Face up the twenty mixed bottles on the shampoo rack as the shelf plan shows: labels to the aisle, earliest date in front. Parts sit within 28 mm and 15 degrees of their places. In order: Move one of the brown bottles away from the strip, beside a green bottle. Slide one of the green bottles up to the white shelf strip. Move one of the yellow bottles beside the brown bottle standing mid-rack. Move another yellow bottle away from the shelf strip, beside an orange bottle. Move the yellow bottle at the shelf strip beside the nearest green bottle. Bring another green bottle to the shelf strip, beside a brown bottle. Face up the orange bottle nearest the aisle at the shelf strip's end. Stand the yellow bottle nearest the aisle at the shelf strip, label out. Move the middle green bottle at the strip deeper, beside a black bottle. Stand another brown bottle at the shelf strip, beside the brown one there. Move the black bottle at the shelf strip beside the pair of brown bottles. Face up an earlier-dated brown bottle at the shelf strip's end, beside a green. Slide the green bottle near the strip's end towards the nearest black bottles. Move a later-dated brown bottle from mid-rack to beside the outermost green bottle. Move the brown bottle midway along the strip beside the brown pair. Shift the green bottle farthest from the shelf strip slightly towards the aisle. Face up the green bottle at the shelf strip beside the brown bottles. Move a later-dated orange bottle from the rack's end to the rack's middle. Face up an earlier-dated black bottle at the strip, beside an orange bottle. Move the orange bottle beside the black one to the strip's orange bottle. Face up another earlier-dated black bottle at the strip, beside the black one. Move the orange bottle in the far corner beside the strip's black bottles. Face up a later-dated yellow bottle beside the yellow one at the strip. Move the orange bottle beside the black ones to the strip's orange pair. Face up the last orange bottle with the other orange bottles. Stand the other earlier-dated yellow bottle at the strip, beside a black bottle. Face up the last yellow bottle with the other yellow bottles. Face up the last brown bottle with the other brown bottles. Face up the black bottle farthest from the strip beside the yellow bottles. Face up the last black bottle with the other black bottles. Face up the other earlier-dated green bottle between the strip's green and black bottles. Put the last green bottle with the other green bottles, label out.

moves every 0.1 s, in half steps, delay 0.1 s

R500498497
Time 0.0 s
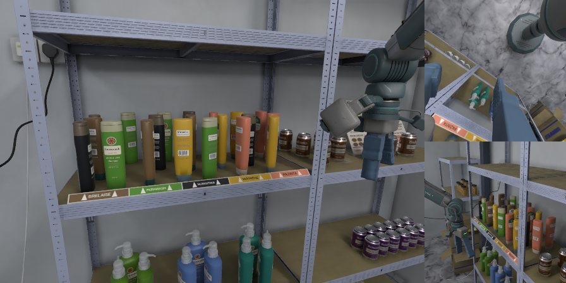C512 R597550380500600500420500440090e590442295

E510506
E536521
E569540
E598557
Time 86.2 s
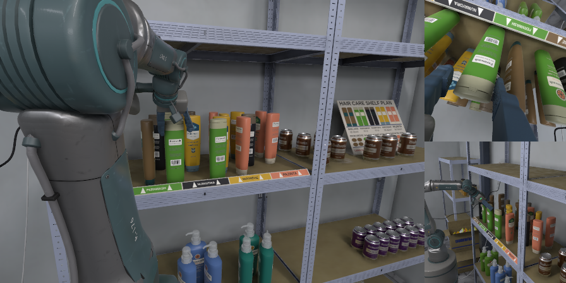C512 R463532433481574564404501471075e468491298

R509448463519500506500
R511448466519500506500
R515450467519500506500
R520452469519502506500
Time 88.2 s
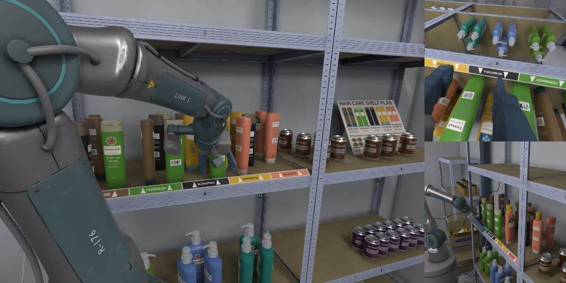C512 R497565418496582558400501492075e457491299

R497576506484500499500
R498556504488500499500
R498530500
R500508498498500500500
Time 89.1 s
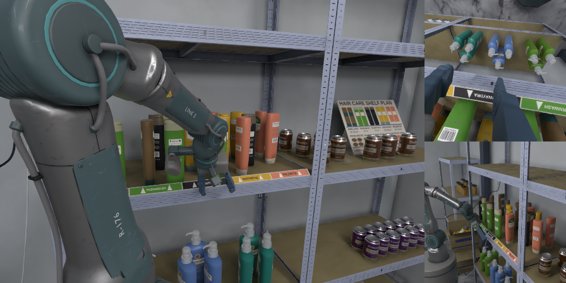C512 R496578419497587550400501492075e461489306

R503424490516500501500
R503410488518500502500
R503400486520500502500
R503394488522500502500
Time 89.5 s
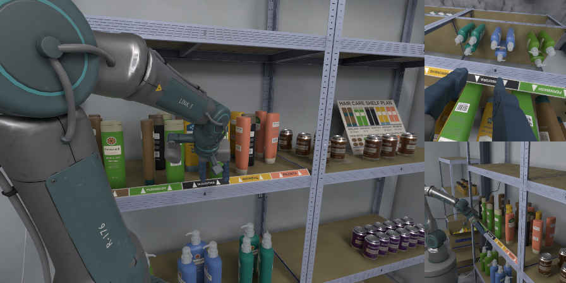C512 R497562418496580559400501492052e454492297

R505392488522500502500
R505394488522500502500
R505394490522500502500
R500394498520500502500
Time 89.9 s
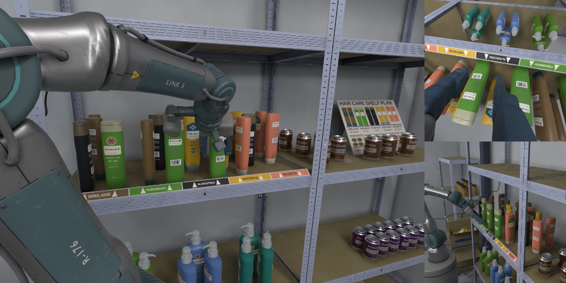C512 R498539415495570571400500492052e446496292

R494400524520500502500
R494412548518498502500
R514436564514490501500
R542458568510484501500
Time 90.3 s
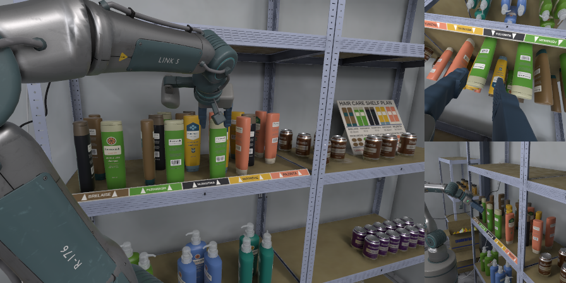C512 R497520421493560580400501491052e449494295

R566482569506478501500
R577494565502474500500
R581500564502472500500
R579502562502472501500
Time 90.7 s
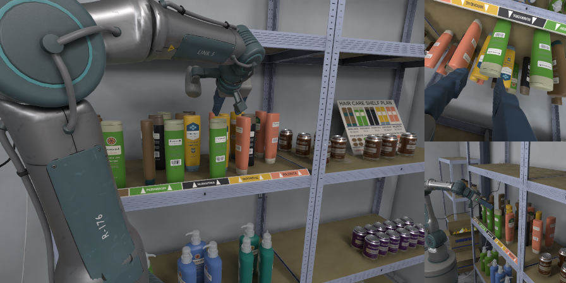C512 R510516435480558579403501474052e463487317

R576502558502474501500
R569500554502478501500
R555498543502482501500
R540498532500486500500
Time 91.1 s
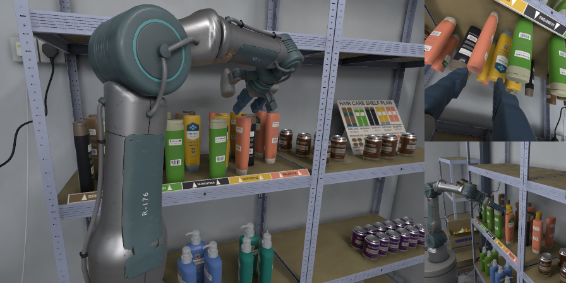C512 R526516447465558574410500457052e482488336

R521498515
R505498503503498499500
hold
R497496496
